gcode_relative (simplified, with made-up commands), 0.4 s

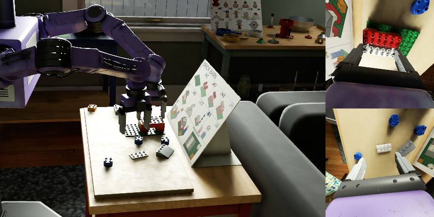R 505 -209 131, 0 0 -100, 91 42 0, 83. L 577 18 71, 0 0 -100, -98 -18 0, 89. Base. Camera 444 -1608 837, 10 91 -41, 99 -8 7

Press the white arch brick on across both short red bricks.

T2 G91 G1 X0.3 Y-0.4 Z9.6 A-0.1 B-0.3 C0.0 S75.0
